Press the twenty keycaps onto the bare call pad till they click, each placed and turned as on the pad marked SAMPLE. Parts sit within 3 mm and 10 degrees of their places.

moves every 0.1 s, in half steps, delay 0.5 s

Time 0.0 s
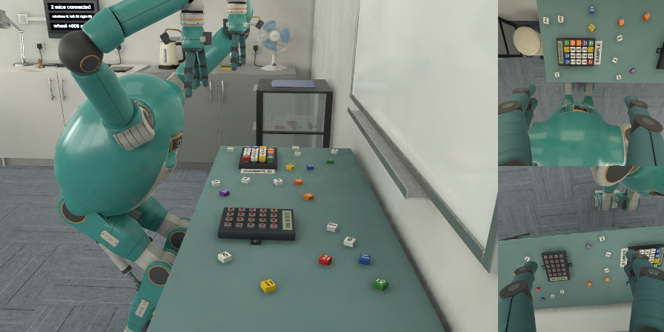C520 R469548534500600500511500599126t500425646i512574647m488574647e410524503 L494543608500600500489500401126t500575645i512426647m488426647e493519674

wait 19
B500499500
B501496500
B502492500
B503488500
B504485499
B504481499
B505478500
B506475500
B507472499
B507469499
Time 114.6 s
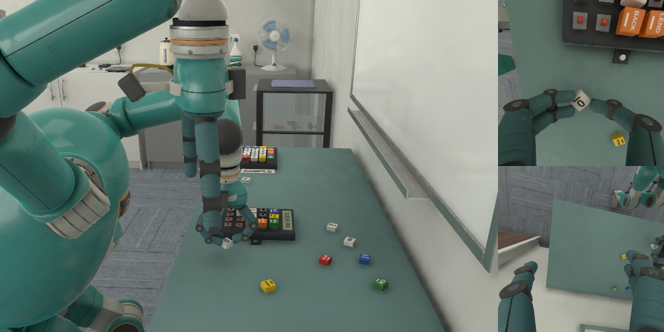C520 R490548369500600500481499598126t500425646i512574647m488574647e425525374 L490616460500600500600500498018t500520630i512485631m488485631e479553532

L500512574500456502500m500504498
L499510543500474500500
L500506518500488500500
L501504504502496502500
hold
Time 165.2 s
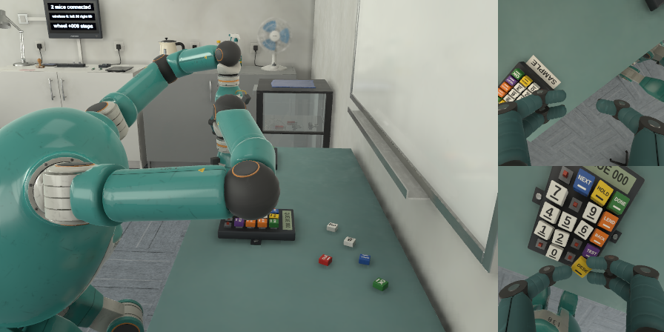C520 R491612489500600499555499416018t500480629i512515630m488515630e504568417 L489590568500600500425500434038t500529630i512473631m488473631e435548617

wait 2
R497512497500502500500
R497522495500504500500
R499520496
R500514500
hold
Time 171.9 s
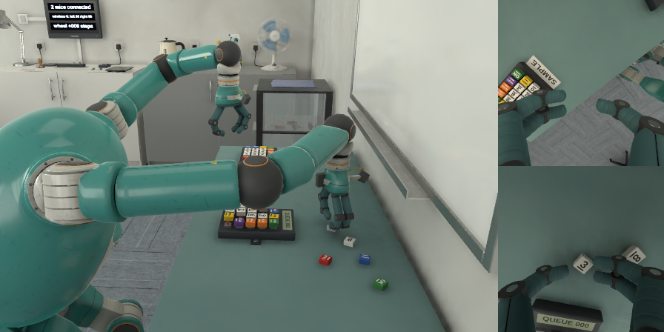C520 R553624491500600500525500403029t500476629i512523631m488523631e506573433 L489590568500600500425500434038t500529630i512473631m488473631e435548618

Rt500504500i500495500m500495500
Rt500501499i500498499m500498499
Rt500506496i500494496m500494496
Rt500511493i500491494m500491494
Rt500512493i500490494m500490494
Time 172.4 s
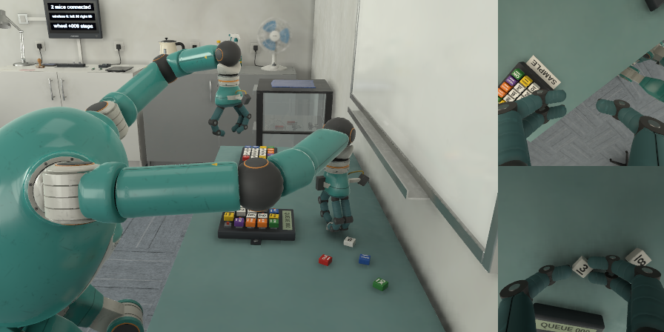C520 R553626491500600500525500403020t500480629i512516631m488516631e506574433 L489590568500600500425500434038t500529630i512473631m488473631e435548618

Rt500513493i500488494m500489494
R500496500t500511495i500490495m500490495
R500486498t500509496i500492496m500492496
R489466498500498500500t500508496
R471442500500492500500t500507497i500493497m500493497
R443436500500486500500i500494497m500494497
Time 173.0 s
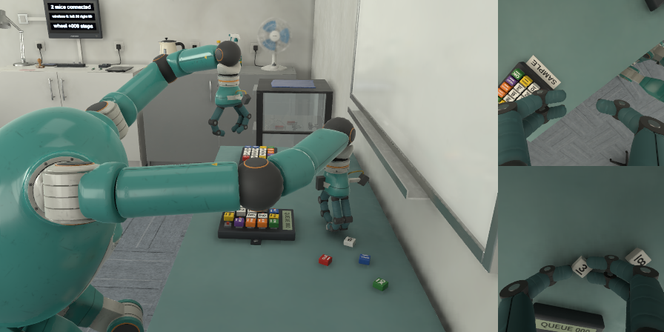C520 R553626491500600500525500403018t500480629i512515631m488515631e506574433 L489590568500600500425500434038t500529630i512473631m488473631e435548618

R414452500500478500500t500506497
R391472499500474500500
R381490497500472500500i500495498m500495498
R377500498500472502500
R377502498500472502500
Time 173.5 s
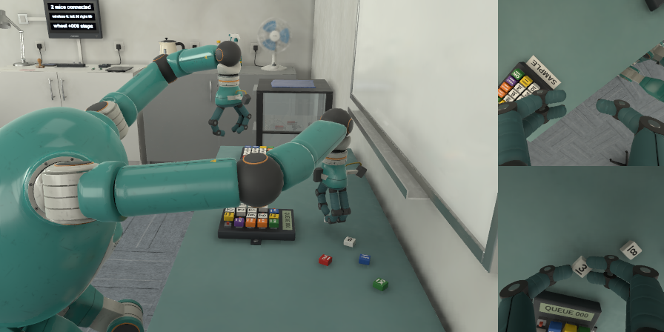C520 R549617491500600500529500404018t500480630i512515631m488515631e506569430 L489590568500600500425500434038t500529630i512473631m488473631e435548618

R383504499498474502500t500505498e496496482
R398510500498476502500e499498494
R422512501498480502500
R455512500500488502500
R480508500500494502500m500496498
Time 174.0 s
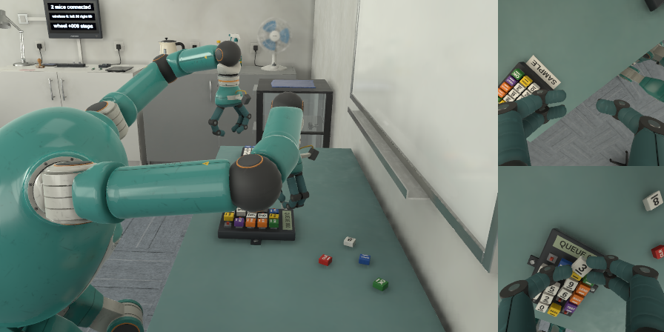C520 R521611491501600500550500413018t500480630i512515631m488515631e504567419 L489590568500600500425500434038t500529630i512473631m488473631e435548618

hold
hold
R500500500500500502500
hold
R500500500
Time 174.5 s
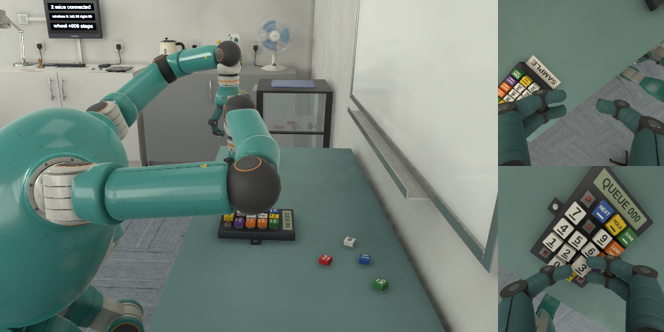C520 R497613490501600500566499425018t500480630i512515631m488515631e504568417 L489590568500600500425500434038t500529630i512473631m488473631e435548618

hold
hold
R500512500
R498522500500498500500
R498520500
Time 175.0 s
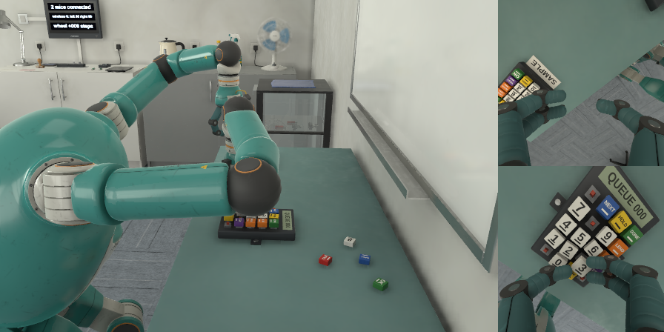C520 R497614490500600500566500425018t500480630i512515631m488515631e504568417 L489590568500600500425500434038t500529630i512473631m488473631e435548617

R500514500
R502508500
hold
hold
Rt500503499i500498499m500498499
R500502500t500500501i500499500m500499500
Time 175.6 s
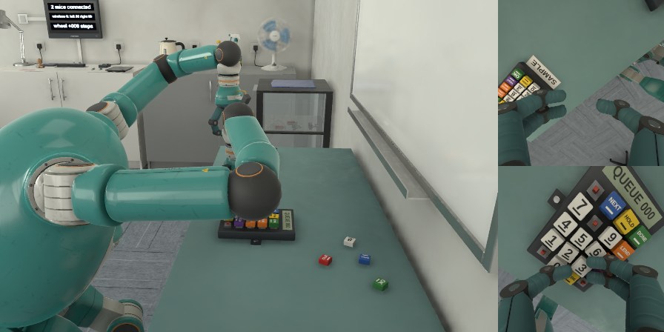C520 R497617490500600500567500426018t500480630i512515631m488515631e504570417 L489590568500600500425500434038t500529630i512473631m488473631e435548617

Rt500498500i500502500m500502500
hold
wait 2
R502498500
R502494500
R502492498i500502500m500503500
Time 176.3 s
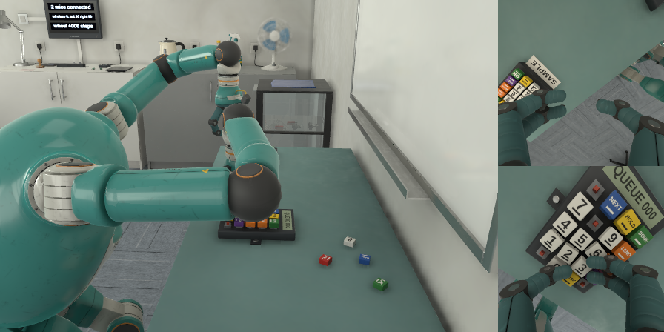C520 R497618490500600500567500426019t500479630i512515631m488515631e504570417 L489590568500600500425500434038t500529630i512473631m488473631e435548617

Rt500502500m500502500
hold
Rt500502500
hold
Rt500506500i500495500m500495500
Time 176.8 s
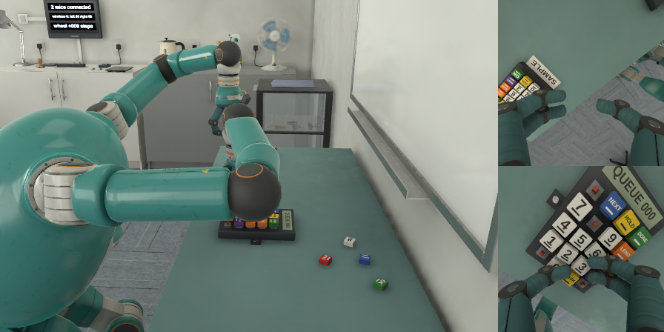C520 R497617490500600500567500426021t500478630i512517631m488516631e504570417 L489590568500600500425500434038t500529630i512473631m488473631e435548617

Rt500505500
Rt500505500i500495500m500495500
Rt500503500i500496500m500496500
Rt500503500
Rt500501499i500497499m500497499
Rt500502500i500499500m500499500
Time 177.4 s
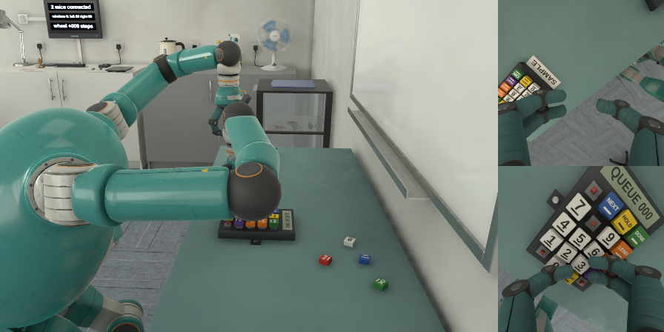C520 R497617490500600500567500426014t500484630i512515631m488515631e504570416 L489590568500600500425500434038t500529630i512473631m488473631e435548617

Rt500502499i500497499m500497499
R500504500t500499500i500499500m500499500
R500512500t500500501i500501500m500501500
R500518500t500500501i500501500m500501500
R500522500
R502526500t500500501i500501501m500501501
hold
Rt500500501
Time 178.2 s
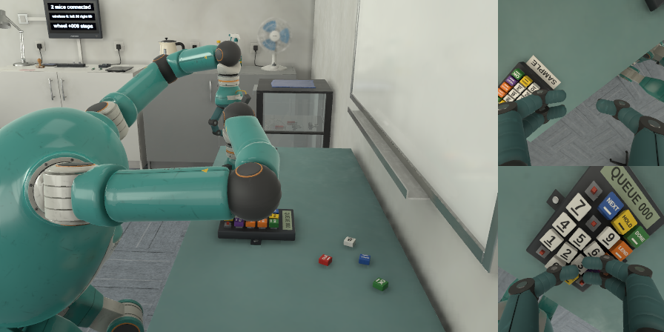C520 R497617490500600500567500426004t500488629i512509630m488509630e504570416 L489590568500600500425500434038t500529630i512473631m488473631e435548617

Rt500502500i500499501m500499501
Rt500504499i500497500m500498500
R502514500t500502500i500499500m500500501
R500498500t500493503i500507502m500507502
R502488498t500484505i500514503m500514503
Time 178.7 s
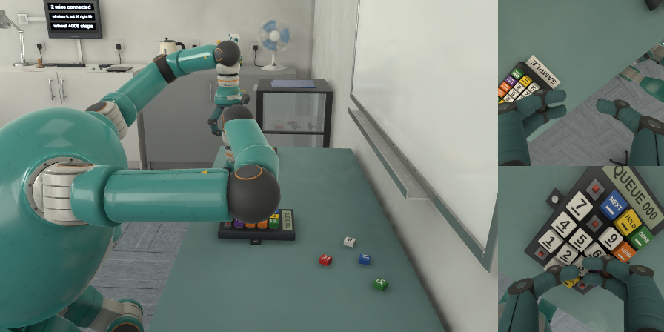C520 R497618490500600501567500426004t500489628i512510629m488510629e504571416 L489590568500600500425500434038t500529630i512473631m488473631e435548617

R509484494500504500500t500482502i500517502m500517502
R526482480500512500500t500487501e493484477
R551482460500520500500i500507500
R573486441500526500500 L500500500
R587494430500530500500
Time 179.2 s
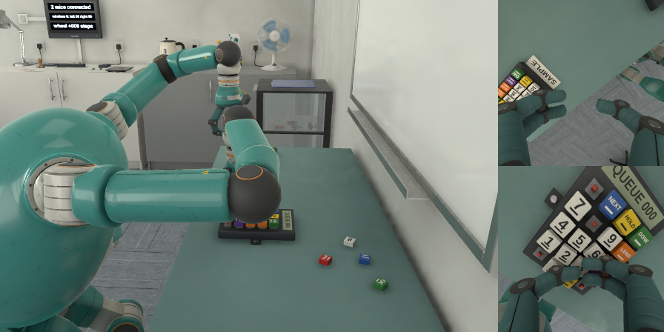C520 R497618490500600500567500426003t500490627i512510628m488510628e504571416 L489590568500600500425500434038t500529630i512473631m488473631e435548618

R596498426500534500500t500500499
R598500425500534500500
R596502424500532500500
R593504427500532498500
R579514438498530498500
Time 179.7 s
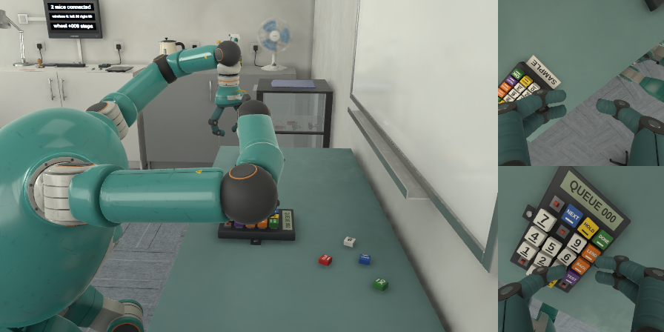C520 R510614480500600500554500416038t500471630i512527631m488527630e501568405 L489590568500600500425500434038t500529630i512473631m488473631e435548618

R560530454498524498500
R537538472500514498500e496510491
R516530488e496506493
R503516497
hold
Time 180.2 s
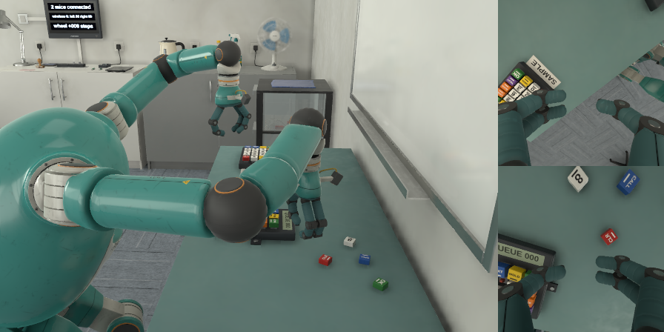C520 R536615460499600500525501403038t500471629i512527631m488527630e497570397 L489590568500600500425500434038t500529630i512473631m488473631e435548618

hold
hold
hold
hold
R500510502t500506500i500495500m500495500
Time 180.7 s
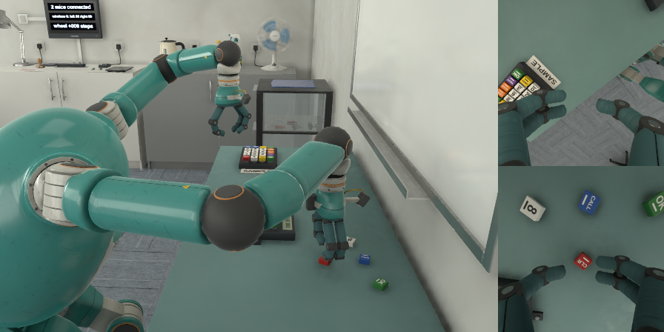C520 R543622454500600500517500401038t500471629i512527631m488527630e497571396 L489590568500600500425500434038t500529630i512473631m488473631e435548618

R500520502500498500500
R500520500i500495500
R500514500i500495500m500495500
R500508500t500502500i500495500m500495500
Ri500495500
Rt500503500i500495500m500495500
Rt500504500i500495500m500495500
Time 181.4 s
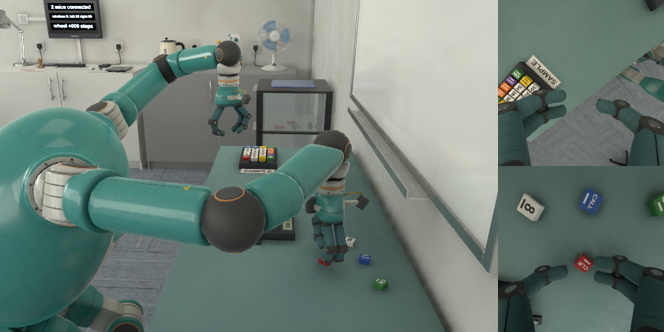C520 R543624455500600500517500402030t500476629i512523630m488523630e497573396 L489590568500600500425500434038t500529630i512473631m488473631e435548618

Ri500495500
Rt500499500i500499500m500500499
Rt500504498i500496498m500497498
Rt500509495i500493496m500493496
R500500500t500508496i500494496m500494497
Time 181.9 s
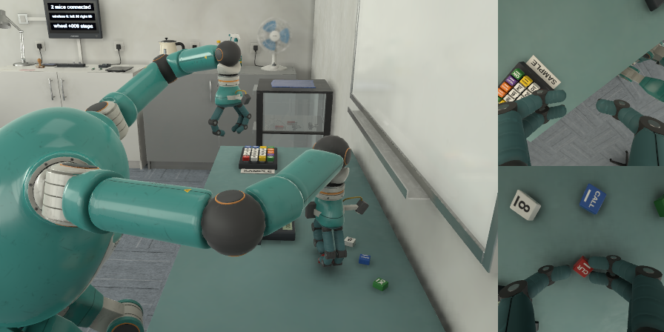C520 R543626455500600500517500402020t500479629i512516631m488517630e497573396 L489590568500600500425500434038t500529630i512473631m488473631e435548618

R500492500t500507497i500494497m500494498
R498478502500504500500
R490454510500518500500t500506498i500495498m500495499
R478436521500536500500t500505498
R461444537500558500500
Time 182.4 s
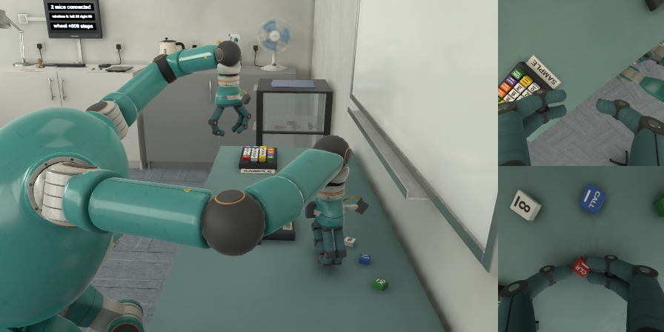C520 R543625455500600500517500402018t500480629i512515631m488516630e497573396 L489590568500600500425500434038t500529630i512473631m488473631e435548618

R447464550500578500500
R439482558500588500500e509482521
R436494561502594500500e509484523
R436500563502594500500e512490528
R436500563502594502500e515494533
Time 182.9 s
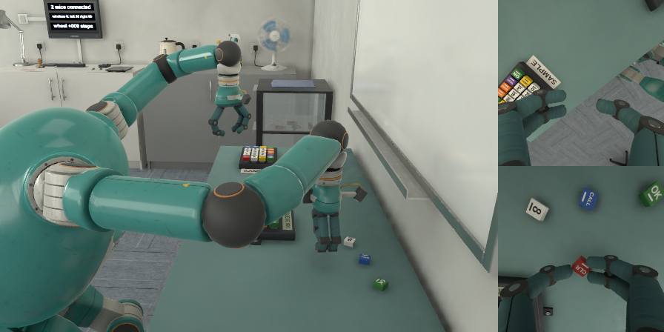C520 R540616457500600500504500400018t500480630i512515631m488515631e497569397 L489590568500600500425500434038t500529630i512473631m488473631e435548618

R434500563502594502500e513492540
R436500561500594500500e512486545
R436500561500594500500e512484546
R436500563502592502500e511486551
R436500563502592502500
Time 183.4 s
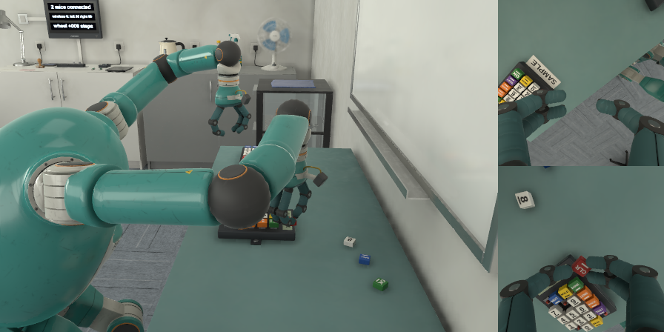C520 R524611472501600500430500428018t500480630i512515631m488515631e499565403 L489590568500600500425500434038t500529630i512473631m488473631e435548618

R436502561502592500500
R442504555502588500500
R451510546502578502500
R469510529502552502500
R485508516500528500500
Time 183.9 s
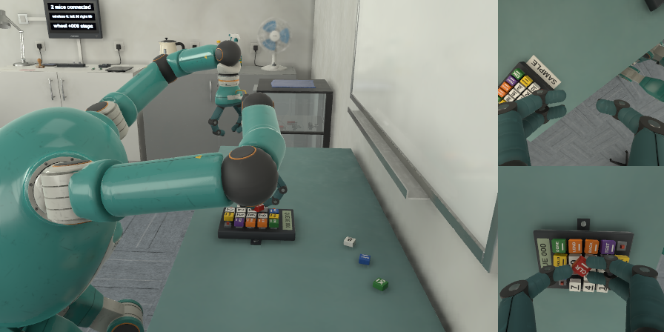C520 R506611490500600500400500507018t500480630i512515631m488515631e503562416 L489590568500600500425500434038t500529630i512473631m488473631e435548618

R495506505500512500500
R498502502
hold
hold
hold
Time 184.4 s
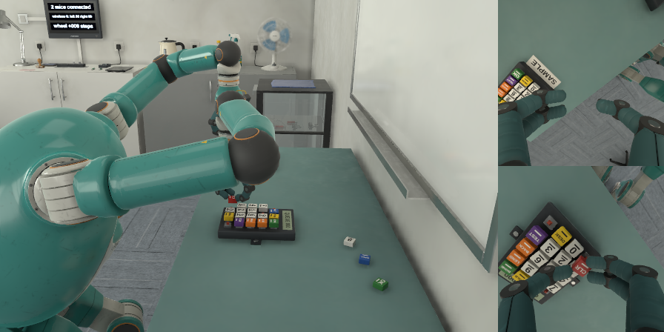C520 R492613503500600500432500573018t500480630i512515631m488515631e504559430 L489590568500600500425500434038t500529630i512473631m488473631e435548618

R502510500500502500500
R502520500500506500500
R500522500
R500516500
hold
R500502500
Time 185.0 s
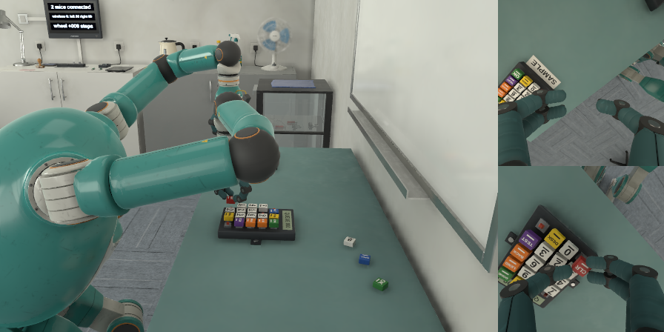C520 R491614504500600500434500575018t500480630i512515631m488515631e504559430 L489590568500600500425500434038t500529630i512473631m488473631e435548618

hold
hold
Rt500503499i500498499m500498499
R500500500t500500501i500499500m500501500
Rt500498500i500502500m500502500
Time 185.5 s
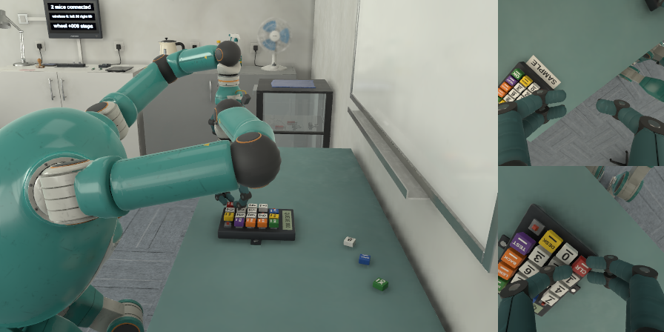C520 R492618504500600500436500577018t500480630i512515631m488515631e505561430 L489590568500600500425500434038t500529630i512473631m488473631e435548618

hold
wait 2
R500498500
R498494502
R498492502t500501500i500502500m500502500
Rt500502500
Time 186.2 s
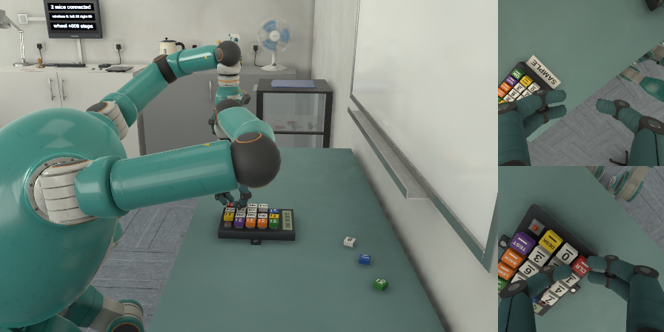C520 R492618504500600500436500577020t500479630i512516631m488516631e505561430 L489590568500600500425500434038t500529630i512473631m488473631e435548618

Rm500501500
Rt500502500
hold
Rt500505500i500494500m500494500
Rt500505500
Ri500494499m500494499
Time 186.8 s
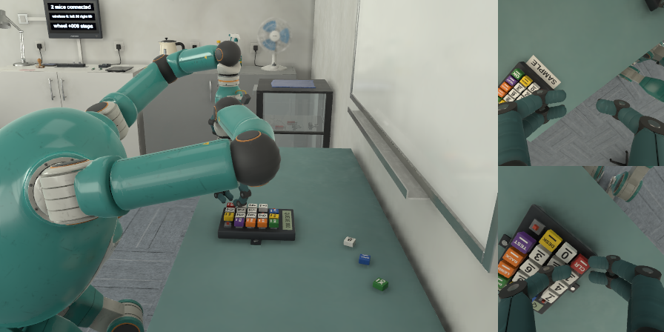C520 R491617504500600500436500577021t500480630i512518631m488518631e505561431 L489590568500600500425500434038t500529630i512473631m488473631e435548618

Rt500503500i500496499m500496499
Rt500503500
Rt500501499i500497499m500497499
Rt500502500i500499500m500499500
Rt500502498i500498499m500498499
R500504500t500501500i500501500m500501500
R500510500
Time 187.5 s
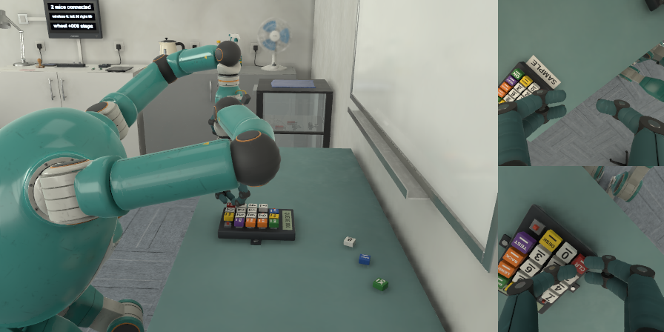C520 R491617504500600500436500577006t500487629i512510630m488510630e505561431 L489590568500600500425500434038t500529630i512473631m488473631e435548618

R500516500i500501501
R500522500
R500524500
R500522500t500499501i500501501
Rt500501501i500500501m500500501
Rt500503500i500498500m500498500
Rt500505499i500497500m500497500
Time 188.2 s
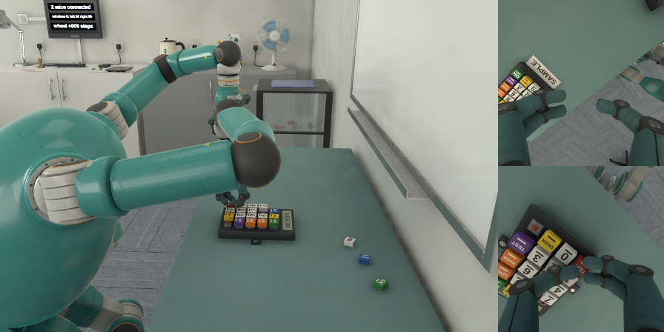C520 R491618504500600500436500577005t500488629i512510630m488510630e505561431 L489590568500600500425500434038t500529630i512473631m488473631e435548618

R502512500t500503499i500499500m500499500
R502496498t500493503i500507502m500507502e498492500
R505486495t500483505i500514503m500514503e496482493
R510482492500502500500t500481503i500517502m500518502e497490488
R528484480500506500500m500513501e497494476
R555484461500508500500t500494500
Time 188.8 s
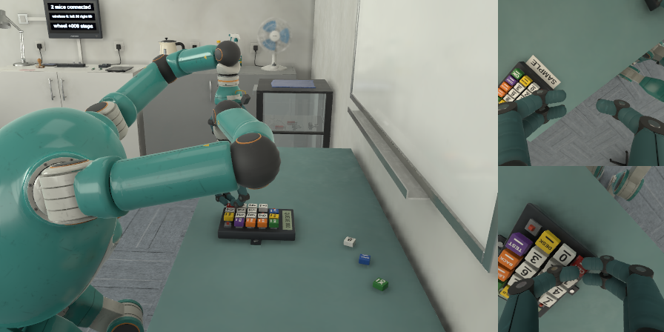C520 R491619504501600500436500577001t500490626i512509628m488509628e505562431 L489590568500600500425500434038t500529630i512473631m488473631e435548618

R580486446500512500500
R594494433500514500500
R603498427500514500500
R605500426500514500500
R607500426500514500500
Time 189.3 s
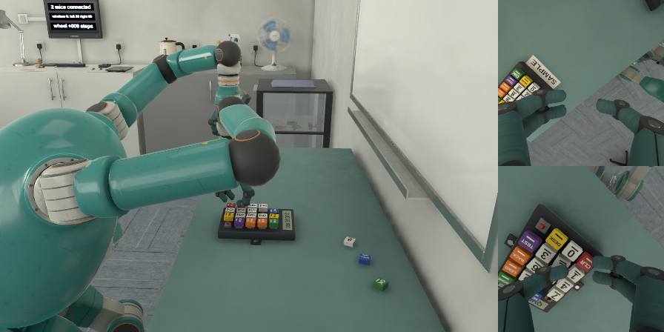C520 R496615501500600500438500579036t500473630i512525630m488526631e504559425 L489590568500600500425500434038t500529630i512473631m488473631e435548618

R607500426500514500500t500500499
R607500426500514498500
R605500426498514498500
R603500427498514498500
R601504429500514498500
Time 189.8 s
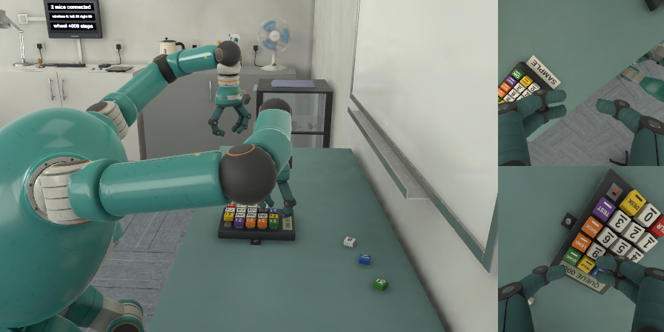C520 R523614482499600500449499586038t500471630i512527630m488527631e501562410 L489590568500600500425500434038t500529630i512473631m488473631e435548618

R587514440500512498500
R564532457500510498500
R538538475500506498500
R518530490
R506516499
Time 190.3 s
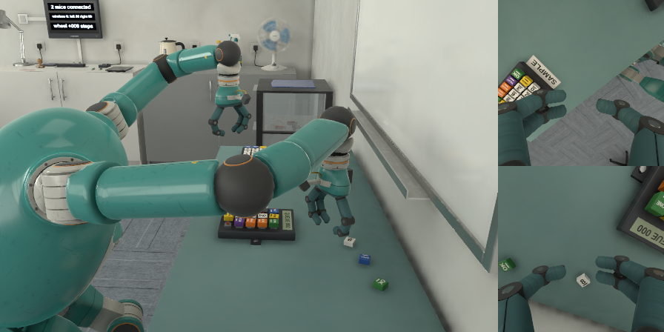C520 R549614463499600500459500591038t500472629i512527630m488527631e501564408 L489590568500600500425500434038t500529630i512473631m488473631e435548618

hold
hold
hold
hold
hold
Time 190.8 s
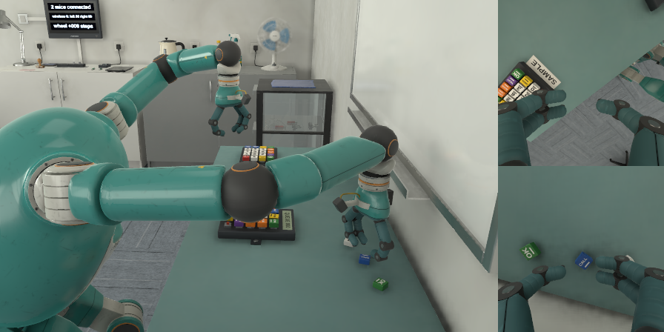C520 R564621453500600500466500594038t500472629i512527630m488527631e502568411 L489590568500600500425500434038t500529630i512473631m488473631e435548618

R500510502500490500500t500505500i500495500m500495500
R502520502500482500500
R500520502500486500500m500495500
R500514500t500503500i500495500m500495500
R500508500m500495500
Rt500502500i500496500m500495500
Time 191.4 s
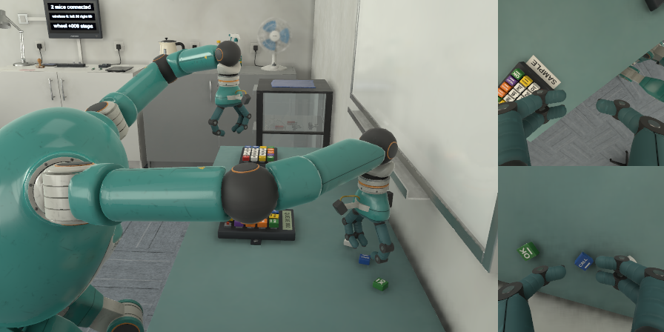C520 R564622453500600500463500593036t500473629i512526630m488526631e503568411 L489590568500600500425500434038t500529630i512473631m488473631e435548618

Rt500503500i500495500m500495500
Rt500504500m500495500
Rt500504500i500496500m500495500
Rt500499500i500498500m500498500
Rt500504498i500497499m500496498
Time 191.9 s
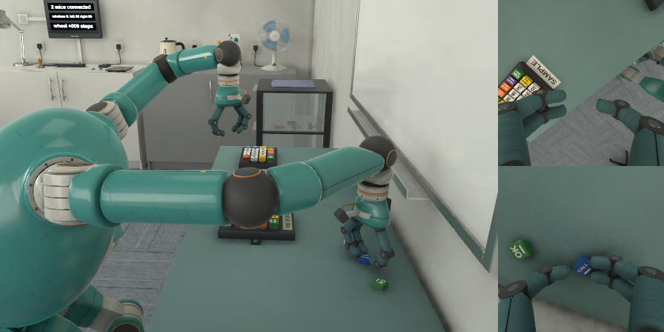C520 R564625453500600500458500591024t500478629i512519630m488518631e503570411 L489590568500600500425500434038t500529630i512473631m488473631e435548618

Rt500509495i500493496m500493496
Rt500511494i500492495m500491495
R500492500t500509495i500493496m500493495
R497478503500496500500t500509496m500492496
R486454513500482500500t500508496i500493497m500493497
R473438528500466500500i500494497m500494497
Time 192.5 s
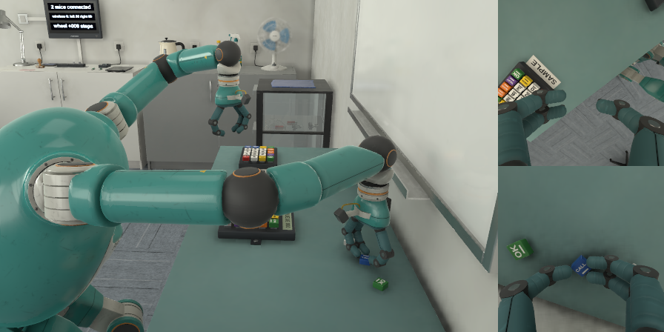C520 R564625453500600500458500591018t500480629i512515631m488515631e503570411 L489590568500600500425500434038t500529630i512473631m488473631e435548618

R454442551498442500500t500507497i500495498e497466505 Le500500500
R436460571498422502500e495472507
R424482582498414502500t500506497
R420496585500412500500m500495498
R419500587500410500500
